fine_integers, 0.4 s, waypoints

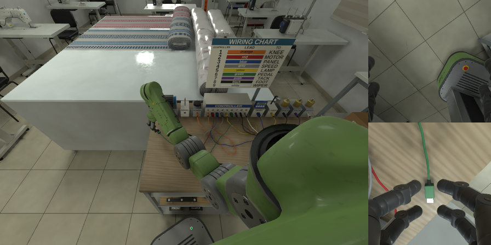R 614 -165 82, 3 -1 -100, -16 99 -1, 18, tips 18 -17 146, 18 17 146, -18 17 146, -18 -18 147. L 301 502 23, -1 0 -100, 38 -93 0, 126, tips 18 74 147, 18 -74 147, -18 -74 147, -18 74 147. Base. Head -30 50. Camera 103 -34 721, 56 -33 -76, -50 -87 0
61442,-16461,8212,-2445,31017,-136,1791,1841,-1697,14637,1842,1694,14644,-1842,1711,14649,-1842,-1765,14691,30148,50191,2342,30821,6052,-101,12610,1842,7400,14657,1842,-7408,14654,-1842,-7408,14654,-1842,7407,14654,0,0,0,-5238,8679

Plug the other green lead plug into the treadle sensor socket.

61123,-16738,7919,-2437,30983,-101,2262,1841,-2097,14637,1842,2094,14644,-1842,2111,14649,-1842,-2065,14691,29877,49912,2605,30842,6061,-53,12610,1842,7400,14657,1842,-7408,14653,-1842,-7408,14653,-1842,7408,14654,2,28,-3,-5234,8679
